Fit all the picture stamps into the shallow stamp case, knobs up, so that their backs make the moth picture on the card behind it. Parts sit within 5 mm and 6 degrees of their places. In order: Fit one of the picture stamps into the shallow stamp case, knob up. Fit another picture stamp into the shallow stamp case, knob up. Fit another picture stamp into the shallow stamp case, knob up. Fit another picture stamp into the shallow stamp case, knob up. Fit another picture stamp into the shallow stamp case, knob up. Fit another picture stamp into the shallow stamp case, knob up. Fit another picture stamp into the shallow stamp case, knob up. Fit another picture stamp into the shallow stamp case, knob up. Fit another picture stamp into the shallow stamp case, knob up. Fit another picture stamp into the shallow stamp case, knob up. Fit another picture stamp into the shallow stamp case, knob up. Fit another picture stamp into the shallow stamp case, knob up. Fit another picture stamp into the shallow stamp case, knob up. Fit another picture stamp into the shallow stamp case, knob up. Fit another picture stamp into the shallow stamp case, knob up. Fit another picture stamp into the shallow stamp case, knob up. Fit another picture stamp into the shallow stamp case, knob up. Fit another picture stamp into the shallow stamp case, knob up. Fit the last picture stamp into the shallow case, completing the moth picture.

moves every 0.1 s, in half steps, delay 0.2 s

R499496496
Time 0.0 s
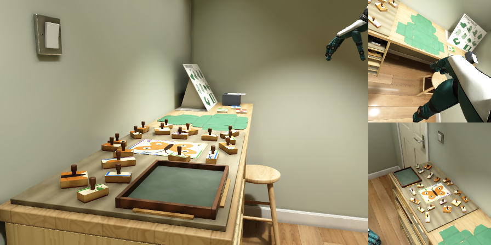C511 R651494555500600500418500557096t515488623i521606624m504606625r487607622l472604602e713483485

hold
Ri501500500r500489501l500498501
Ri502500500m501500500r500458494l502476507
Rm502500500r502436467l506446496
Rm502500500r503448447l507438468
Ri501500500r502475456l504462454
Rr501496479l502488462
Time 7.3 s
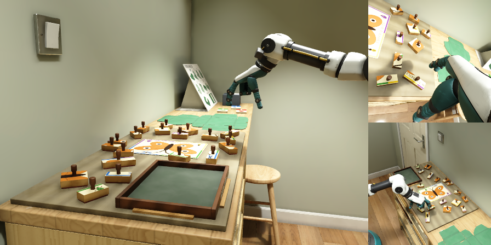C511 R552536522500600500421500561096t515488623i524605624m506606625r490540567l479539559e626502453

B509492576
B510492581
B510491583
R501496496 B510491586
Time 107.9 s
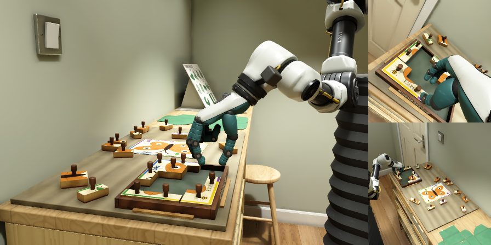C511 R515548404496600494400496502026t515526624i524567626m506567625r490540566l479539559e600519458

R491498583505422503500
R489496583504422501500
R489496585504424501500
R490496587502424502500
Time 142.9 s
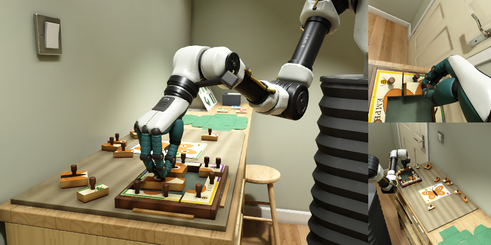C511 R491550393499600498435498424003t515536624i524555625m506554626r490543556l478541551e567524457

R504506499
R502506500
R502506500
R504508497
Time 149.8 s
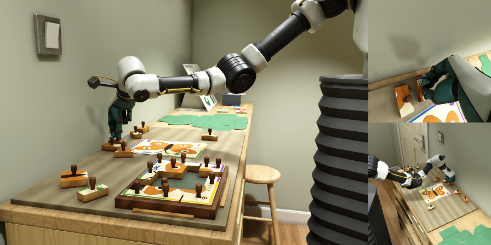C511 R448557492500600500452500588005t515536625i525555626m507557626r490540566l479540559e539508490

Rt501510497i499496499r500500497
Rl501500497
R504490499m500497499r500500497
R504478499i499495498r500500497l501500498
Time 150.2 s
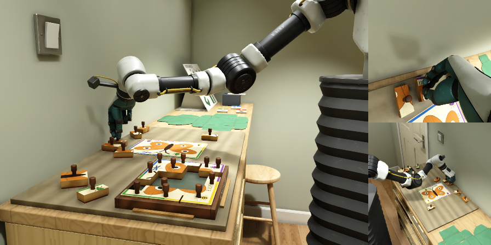C511 R448557492500600500452500588004t515537624i524556626m506557625r490540564l479540558e539508490

R502458500m500496498r500500497l500500498
R502442500r500500497l500500498
R507436495500494500500l500500498
R516442487500482498500t501508498r500501497l500501498
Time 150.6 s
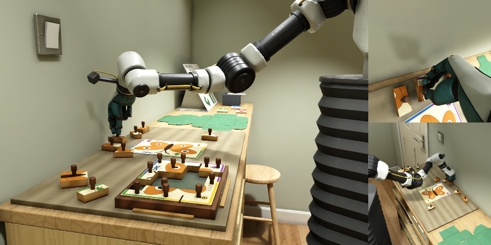C511 R448552492500600500453500588004t515538624i524555625m506557625r490540561l479540555e539508491

R528456475500466498500l500501498
R538474461500450500500l500501498
R546488449500438500500t501509497m500496498r500501498
R552494442500428498500t501510496i499495498m500495498l500501499
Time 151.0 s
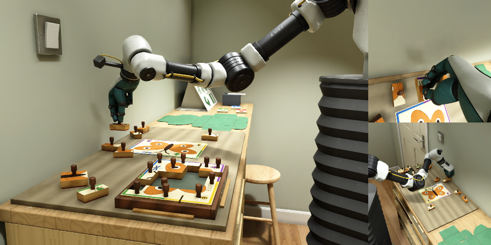C511 R450543489501600500443501582004t515538624i524555625m506557625r490540558l479541553e540507498

R556496437498422498500r500501499
R555496435498420498500t501510497i499494498r499502499
R557498435498420498500
R555496435496420499500
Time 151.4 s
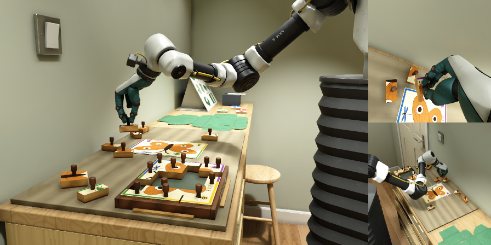C511 R461542477501600500409501542003t515538624i524555625m506557625r490541556l478542551e547509512

R555498435496420499500
R553496435496420499500
R555498435496422499500
R553496433496420499500
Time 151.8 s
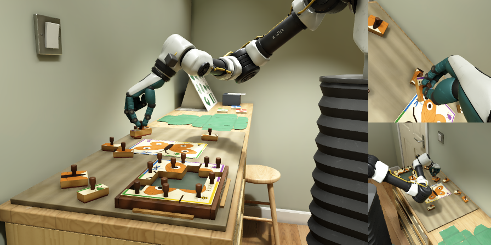C511 R472542465502600500401502489003t515538624i524554625m506557625r490543556l478542551e550503526

R553496433496420499500
R553496433496420499500
R551498436496422499500
R553496433496420499500
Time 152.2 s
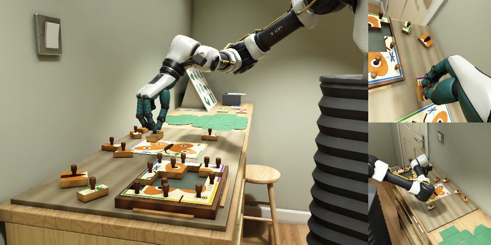C511 R483542453503600499420502440003t515538624i524554625m506557625r490543556l478542551e549496532

R553496433496420501500
R553496433496422501500
R553498433496420501500
R553496433496420501500
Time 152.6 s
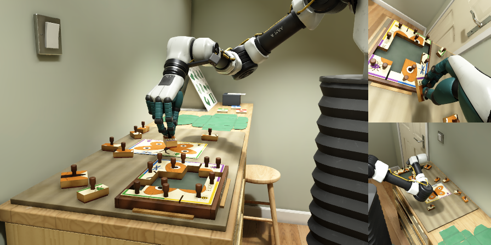C511 R493542441503600499462501407003t515538624i524554625m506557625r490543556l478542551e549500528

R555496433496420501500
R555496435496422501500
R552496438498424500500
R547496445498430500500
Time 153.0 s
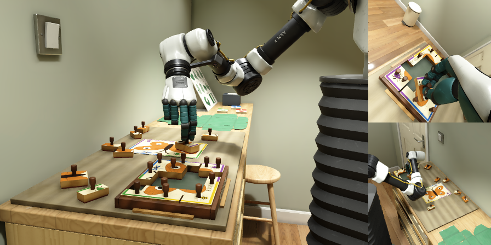C511 R504542428504600498515498401003t515538624i524554625m506557625r490543556l478542551e549512511

R538500454498444500500
R531506468498458500500
R519516480500474502500
R511526492
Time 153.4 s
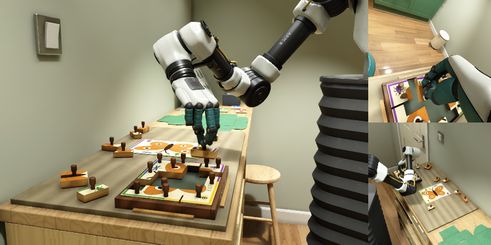C511 R512543417504600498556496417003t515538624i524554625m506557625r490543556l478542551e550518489

R506532499
R504528501
R502518502500500500500
R502508500
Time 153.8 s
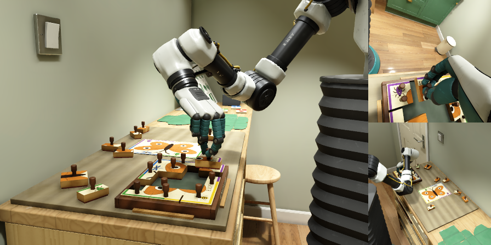C511 R514548416504600499562497422003t515538624i524554625m506557625r490543556l478542551e553520482

hold
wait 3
R502498502500498500500
R503500504
R502504502m500494497
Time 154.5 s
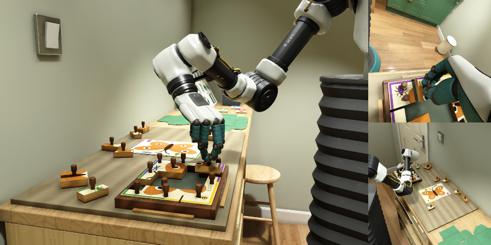C511 R514550416504600499562497422003t515538624i524554625m506557625r490543556l478542551e553521482

R502506502
R502506500
R502506500
R502506500
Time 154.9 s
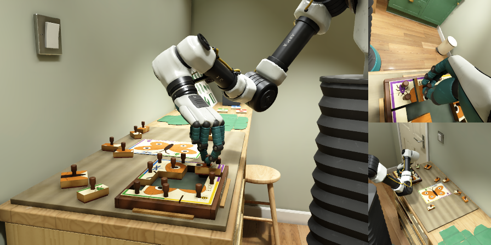C511 R514551416504600499563497422003t515538624i524554625m506557625r490543556l478542551e554521482

R504508499
R506508501
R509508502
R509508502
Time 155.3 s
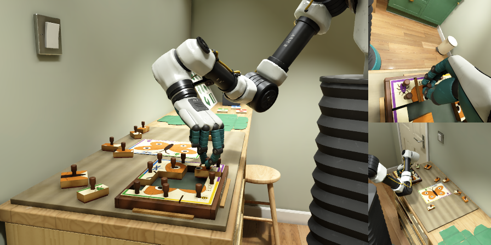C511 R514553416504600499563497422003t515538624i524554625m506557625r490543556l478542551e554521482

R506506501
R504504501
hold
Rt501508497i498496498m499495498
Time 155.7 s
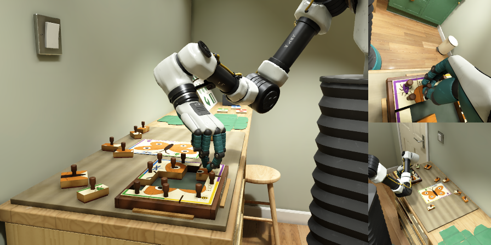C511 R515555417504600499563497422003t515538624i524554625m506557625r490543556l478542551e555522482

Rt501507498i499497499
Rt501506498m500496498
Rt501503499i500498499m500498499
Rt501500500i501500500m501500500
R502496500t500498500i500502500m500502500
Rt500496500i500505500m500505500
Rt500489500i500513500m500511500r500499502l500499502
Ri499513500m500511500r500499504l501498503
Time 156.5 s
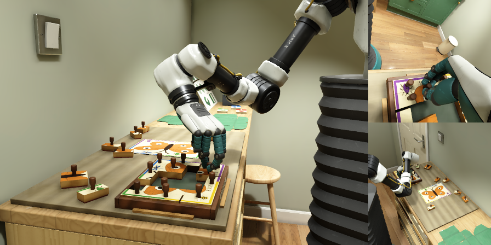C511 R515556417504600499563497422005t515536624i525555625m506558625r490543556l478542551e555522483

Rt500493500i499508500m500505500r501497505l501497504
Rt500498500r500499506l501499505
R502492500i500499500r500500504
R502484500r500500504l500500503
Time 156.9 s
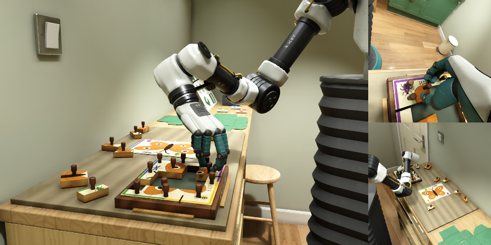C511 R515556417504600499563497422027t515526624i524568625m506569625r490541559l479540554e555522483

R502472500r500500502
R500464500500502500500r500500502l500500502
R495464507500508500500
R485472517500518500500r500500501
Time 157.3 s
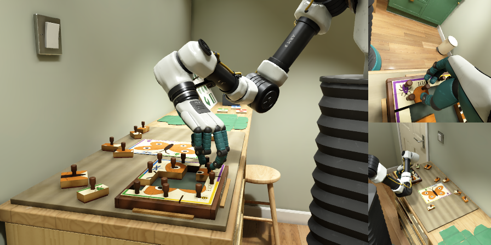C511 R515554417504600499563497422026t515526624i524567625m506568625r490540565l479539558e555522483

R469484532502534500500
R455492545502548500500
R443496557502560500500
R436498563502568502500
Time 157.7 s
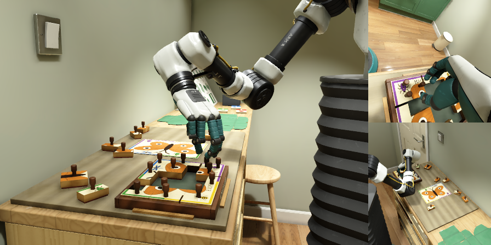C511 R511548420504600499553497415026t515526624i524567625m506568625r490541566l478539560e552520489

R431498566502572502500
R433498565502572502500
R433496565502572502500
R433496565502574502500
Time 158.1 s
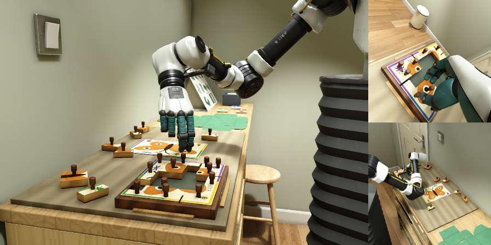C511 R500548430504600499518499402026t515526624i524567625m506568625r490541566l478539560e549512509

R432496563502572502500
R431498566502574502500
R431498566502574502500
R433498565502572502500
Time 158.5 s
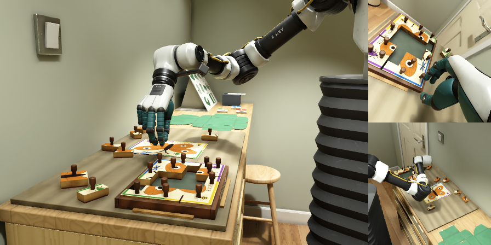C511 R486548443503600499469500405026t515526624i524567625m506568625r490541566l478539560e548503523

R432498563502572502500
R431498566502574502500
R432498563502572502500
R433498565502574502500
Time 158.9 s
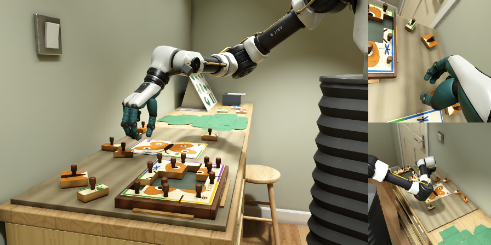C511 R470548458502600499424501435026t515526624i524567625m506568625r490541566l478539560e548499528

R434500563502572502500
R438504560502568502500
R446508551502558500500
R458514538502546500500
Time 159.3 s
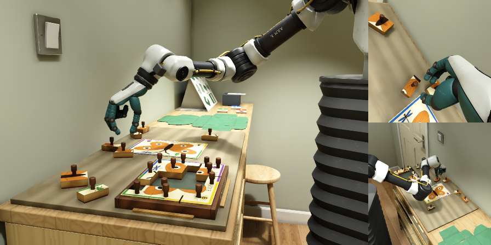C511 R458548469501600499404501473026t515526624i524567625m506568625r490541566l478539560e547503522

R476516523502530500500
R490514512502516500500
R499506504
hold
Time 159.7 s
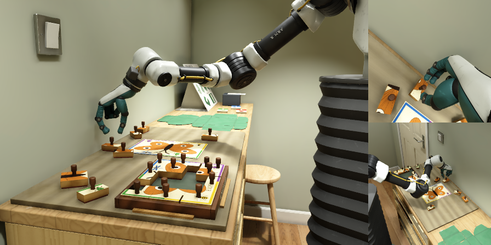C511 R448550478500600500400501509026t515526624i524567625m506568625r490541566l478539560e545507512

R504498499500500502500
hold
hold
R502506498t500505500i500496500m500496500
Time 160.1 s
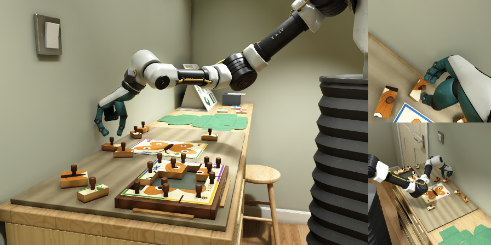C511 R447552480501600500401501514026t515526624i524567625m506568625r490541566l478539560e545508511

R500518500
R502524500t500505500
R502518500t500504500i500496500m500496500
Rt500504500i500496500
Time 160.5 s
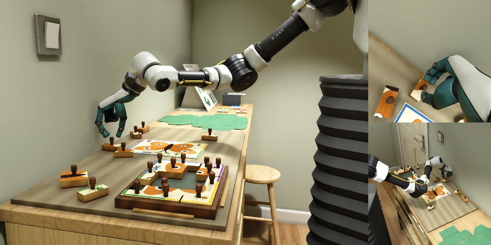C511 R447554480500600500401500514020t515529624i524564625m506565625r490541566l478539560e545509510

R502500500t500504500i500496500m500496500
Rt500504500i500496500m500496500
Rt500504500i500496500m500496500
Rt500504500i500496500m500496500
